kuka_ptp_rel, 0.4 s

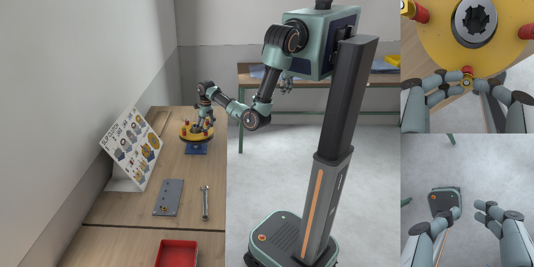R joints -8 27 121 29 -109 104, 363 -322 1040, 0 0 -100, 0 -100 0, 22, tips 0 -20 145, 12 19 146, -12 19 147. L joints 3 10 102 9 -104 94, 435 293 986, 1 3 -100, 5 -100 -3, 11, tips 0 16 129, 12 -14 130, -12 -11 130. Torso joints 931. Base. Camera -502 1142 1699, 66 -56 -50, -67 -74 -4

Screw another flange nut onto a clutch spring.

R: GRIP(21.9)
L: PTP_REL {A1 -0.62, A2 1.51, A3 0.48, A4 2.97, A5 0.83, A6 -49.33}
L: GRIP(7.4)
